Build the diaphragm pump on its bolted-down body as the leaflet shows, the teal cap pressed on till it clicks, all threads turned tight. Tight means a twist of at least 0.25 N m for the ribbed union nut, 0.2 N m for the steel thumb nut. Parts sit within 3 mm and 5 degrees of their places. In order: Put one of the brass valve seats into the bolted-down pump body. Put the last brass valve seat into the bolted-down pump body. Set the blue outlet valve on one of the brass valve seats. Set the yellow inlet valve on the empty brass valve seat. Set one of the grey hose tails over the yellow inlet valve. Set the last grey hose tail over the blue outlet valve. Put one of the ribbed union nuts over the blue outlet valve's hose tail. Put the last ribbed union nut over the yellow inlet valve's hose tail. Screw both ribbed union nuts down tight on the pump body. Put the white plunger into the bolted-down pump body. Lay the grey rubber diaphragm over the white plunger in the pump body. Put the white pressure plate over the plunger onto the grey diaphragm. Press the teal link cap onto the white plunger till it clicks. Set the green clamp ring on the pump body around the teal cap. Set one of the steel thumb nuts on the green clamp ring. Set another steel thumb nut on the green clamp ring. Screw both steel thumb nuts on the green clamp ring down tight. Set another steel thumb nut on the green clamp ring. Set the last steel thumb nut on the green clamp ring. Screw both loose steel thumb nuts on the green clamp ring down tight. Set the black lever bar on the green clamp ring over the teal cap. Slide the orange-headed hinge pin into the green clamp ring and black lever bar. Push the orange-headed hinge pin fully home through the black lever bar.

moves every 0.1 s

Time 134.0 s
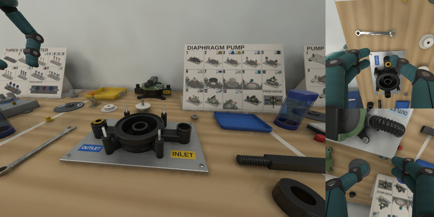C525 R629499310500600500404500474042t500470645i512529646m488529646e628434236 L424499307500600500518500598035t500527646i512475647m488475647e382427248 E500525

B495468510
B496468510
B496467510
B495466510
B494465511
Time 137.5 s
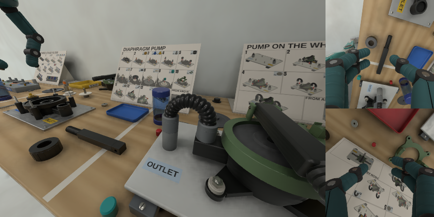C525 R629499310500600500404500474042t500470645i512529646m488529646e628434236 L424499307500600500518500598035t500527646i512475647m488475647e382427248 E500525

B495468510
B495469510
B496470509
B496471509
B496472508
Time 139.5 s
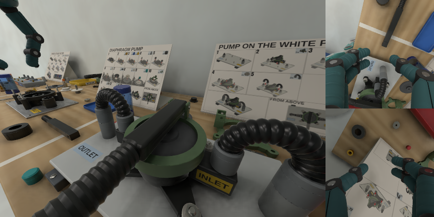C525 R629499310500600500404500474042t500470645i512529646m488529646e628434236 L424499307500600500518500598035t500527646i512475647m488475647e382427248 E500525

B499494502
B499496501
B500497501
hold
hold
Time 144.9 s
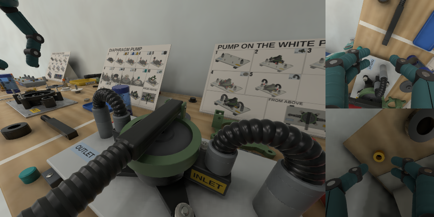C525 R658536322500598520414510450041t500470645i512528646m488528646e628451248 L424499307500600500518500598035t500527646i512475647m488475647e382427248 E500525

R500504500
hold
hold
R502511502
R503521504501500499500t500503500i500498500m500498500
R502523505t500501500i500499500m500499500
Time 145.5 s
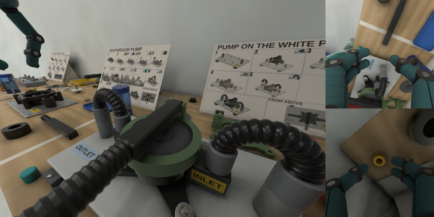C525 R659541323501598521414511450040t500471645i512528646m488528646e627455250 L424499307500600500518500598035t500527646i512475647m488475647e382427248 E500525

R501518505t500503500i500497500m500497500
R499510503t500500501i500500501m500500501
Ri500500501m500500501
R500501500t500499500i500501500m500501500
Rt500505500i500496500m500495500
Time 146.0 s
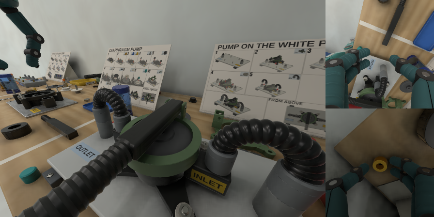C525 R659545324501598521414512450037t500472646i512526646m488527647e626458252 L424499307500600500518500598035t500527646i512475647m488475647e382427248 E500525

Rt500506500i500495500m500494500
Rm500494500
Rt500505500i500495500m500494500
Rt500506499i500495500m500494499
Rt500506500m500494500
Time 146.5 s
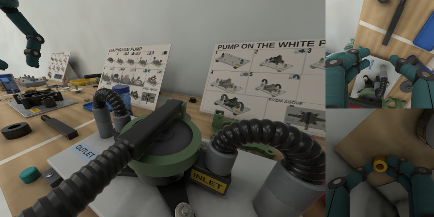C525 R659545324501598521414512450021t500480645i512519646m488518647e626458252 L424499307500600500518500598035t500527646i512475647m488475647e382427248 E500525

Rt500505500i500495500m500494500
Rt500501500i500500501m500499500
Rt500504498i500497499m500497498
Rt500508497i500495498m500495498
Rt500510496i500493497m500493497
hold
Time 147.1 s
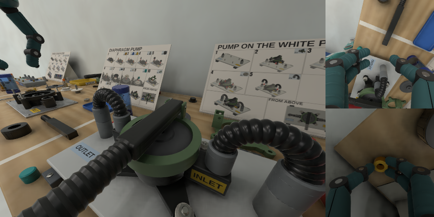C525 R659545324501598521414512450018t500482645i512518646m488516647e626458252 L424499307500600500518500598035t500527646i512475647m488475647e382427248 E500525

Rt500510496i500492497m500492497
Ri500493498m500493498
hold
R500497499
R500483496
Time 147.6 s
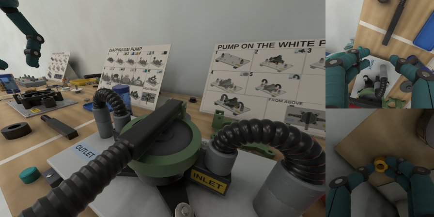C525 R659545324501598521414512450015t500484645i512517646m488515646e626458252 L424499307500600500518500598035t500527646i512475647m488475647e382427248 E500525

R500466493
R498451489i500495498m500495498
R494443486
R491441484
R489442483i500495499
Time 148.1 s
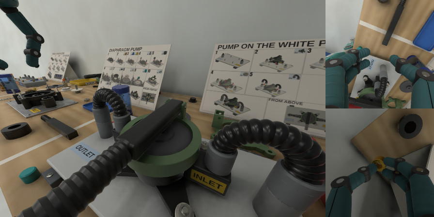C525 R657519318501598522414512450009t500487644i512514645m488511645e631444238 L424499307500600500518500598035t500527646i512475647m488475647e382427248 E500525

R485443485499499500500m500497499
R480444490499497500500
R473445496499492500500e498488489
R468448502499487500500e495486499
R464450508499485500500
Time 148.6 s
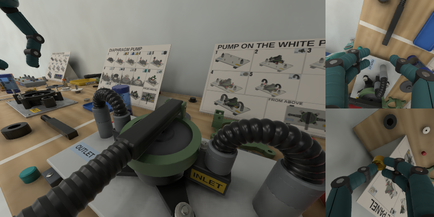C525 R644489313499598521421512440008t500487644i512514646m488510645e631437228 L424499307500600500518500598035t500527646i512475647m488475647e382427248 E500525

R461454512500485499500
R457462518500485499500t500504499i500497499m500499500
R454470524500484500500t500503499i500498499
R453478530500485500500
R456485531500486500500
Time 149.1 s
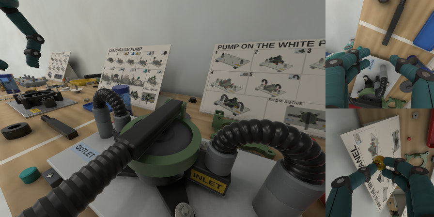C525 R621470324494598521441513420008t500487644i512514646m488511645e624429240 L424499307500600500518500598035t500527646i512475647m488475647e382427248 E500525

R463490527500489500500e478489528
R472493521501492500500e482491520
R485496511501495500500
hold
R500500500
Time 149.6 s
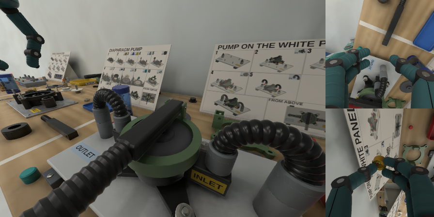C525 R609467333492598520452514413008t500487644i512514646m488511645e616425249 L424499307500600500518500598035t500527646i512475647m488475647e382427248 E500525

hold
hold
B501501500
B502504500
B503507500
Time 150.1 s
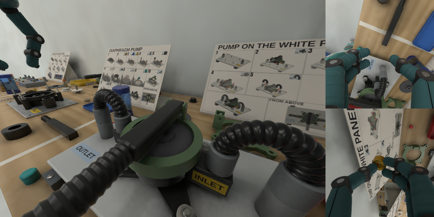C525 R609467333492598520452514413008t500487644i512514646m488511645e616426249 L424499307500600500518500598035t500527646i512475647m488475647e382427248 E500525

B505509500
B507511500
B508514500
B509517500
B510519500
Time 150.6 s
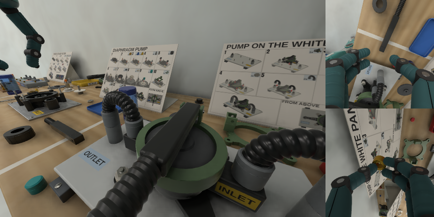C525 R609467333492598520452514413008t500487644i512514646m488511645e617426248 L424499307500600500518500598035t500527646i512475647m488475647e383427247 E500525

B512521500
B513523500
B514525500
B515528500
B516529500
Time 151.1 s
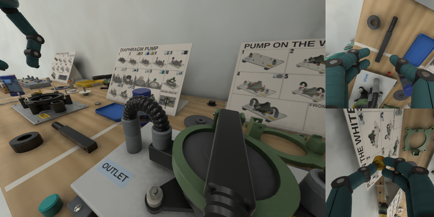C525 R609467333492598520452514413008t500487644i512514646m488511645e618426248 L424499307500600500518500598035t500527646i512475647m488475647e383427247 E500525

B518531500
B519532500
B519534500
B519535500
B520536500
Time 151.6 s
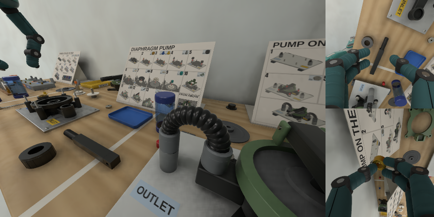C525 R609467333492598520452514413008t500487644i512514646m488511645e618426248 L424499307500600500518500598035t500527646i512475647m488475647e384427247 E500525

B521537500
B521538500
B521539500
B522539500
B522539500
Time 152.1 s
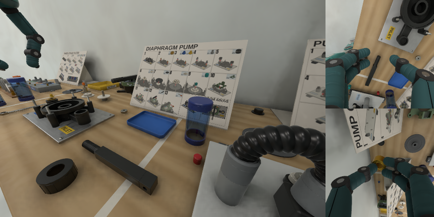C525 R609467333492598520452514413008t500487644i512514646m488511645e618426248 L424499307500600500518500598035t500527646i512475647m488475647e384427247 E500525

B522539500
B522539500
B522539500
B521539500
B521538500
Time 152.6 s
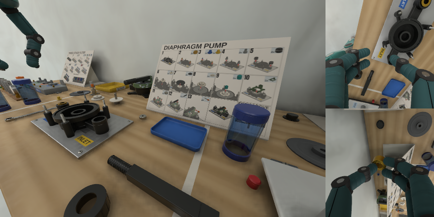C525 R609467333492598520452514413008t500487644i512514646m488511645e618425248 L424499307500600500518500598035t500527646i512475647m488475647e384427247 E500525

B521537500
B520536500
B519535500
B519534500
B518532500
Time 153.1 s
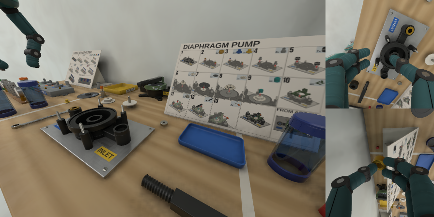C525 R609467333492598520452514413008t500487644i512514646m488511645e618426248 L424499307500600500518500598035t500527646i512475647m488475647e384427247 E500525

B517531500
B516529500
B515527500
B514525500
B513523500
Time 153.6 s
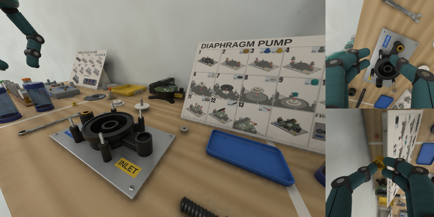C525 R609467333492598520452514413008t500487644i512514646m488511645e616425249 L424499307500600500518500598035t500527646i512475647m488475647e382427248 E500525

B512521500
B510518500
B509516500
B508514500
B506511500
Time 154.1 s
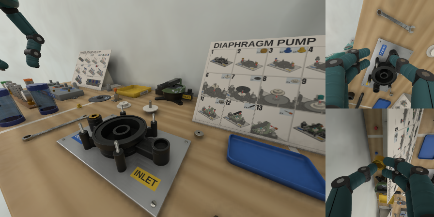C525 R609467333492598520452514413008t500487644i512514646m488511645e617425249 L424499307500600500518500598035t500527646i512475647m488475647e382427247 E500525

B505508500
B503506500
B502504500
hold
hold
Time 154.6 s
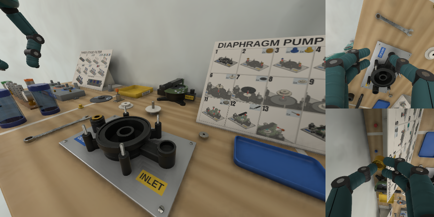C525 R609467333492598520452514413008t500487644i512514646m488511645e616426249 L424499307500600500518500598035t500527646i512475647m488475647e382427248 E500525

hold
R495503492
R488505484
R482507475501499501500
R477510469
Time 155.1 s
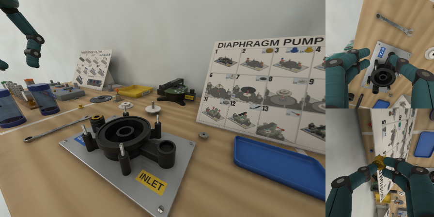C525 R603470325491597521453514413008t500487644i512514646m488511645e621426243 L424499307500600500518500598035t500527646i512475647m488475647e382427248 E500525

R474513465501499502500i500497499
R472514464501499502500t500504499i500496499
R470515465501499502500t500505498m500498499
R468517468501498502500i500495498
R466520471501498502500
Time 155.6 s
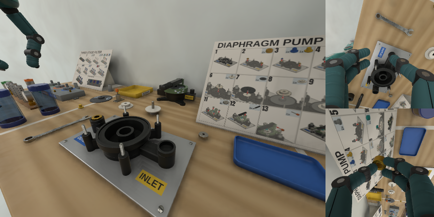C525 R586478306488597523454516412008t500487644i512514646m488511645e629431229 L424499307500600500518500598035t500527646i512475647m488475647e382427248 E500525

R463521474
R461523479500499502500
R461524483501498503500e497497504
R460525485e494493510
R459525487501499502500e491493517
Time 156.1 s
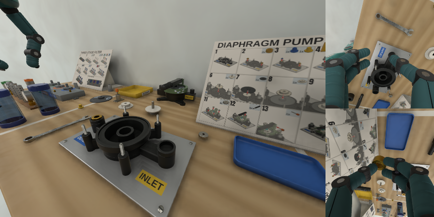C525 R564492295485596525456516412008t500487644i512514645m488511645e628431230 L424499307500600500518500598035t500527646i512475647m488475647e382427248 E500525

R459526488501498502500e488491521
R459527488501498502500
R459525488501499502500
R459526487501499502500
R458526487501498502500
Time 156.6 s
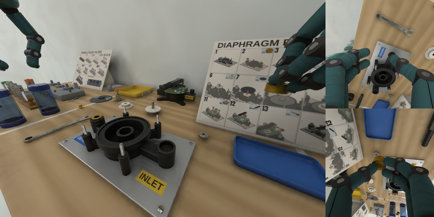C525 R542506288482595526457517411008t500487644i512514645m488511645e619426245 L424499307500600500518500598035t500527646i512475647m488475647e382427248 E500525

R459526488501498503500e467493537
R462530488e465498539
R466534489501499502500e460500539
R473540492e461508538
R482543494e471522535
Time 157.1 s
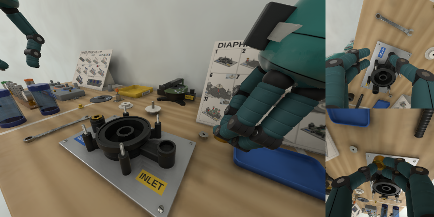C525 R524525283480594527459517411008t500487644i512514645m488511645e598425267 L424499307500600500518500598035t500527646i512475647m488475647e382427248 E500525

R491542497500500501500e483531528
R497538499e491532520
R500531499e496528514
R500522500e498521509
R500512500t500504498i500497499e499511505
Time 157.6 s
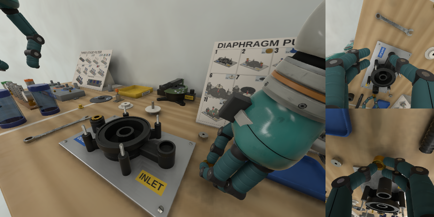C525 R523542282479594527458517411008t500487644i512514645m488511645e592441278 L424499307500600500518500598035t500527646i512475647m488475647e382427248 E500525

Rt500503499i500498499m500499500
hold
hold
R500501500
R500502500
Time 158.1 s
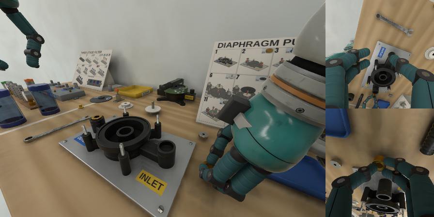C525 R523542282479594528458517411008t500487644i512514645m488511645e592442278 L424499307500600500518500598035t500527646i512475647m488475647e382427248 E500525

R500504500
R500505500
R500505500
R500505500
R500505500
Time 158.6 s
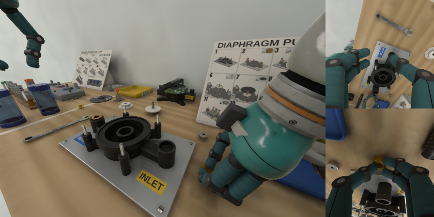C525 R523545282479594528459517411008t500488644i512514645m488511645e592445279 L424499307500600500518500598035t500527646i512475647m488475647e382427248 E500525

R500500500t500502499
Rt500503499i500497500
Ri500497499
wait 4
Rt500501499i500499500m500501500
Rt500493501i500505501m500508501
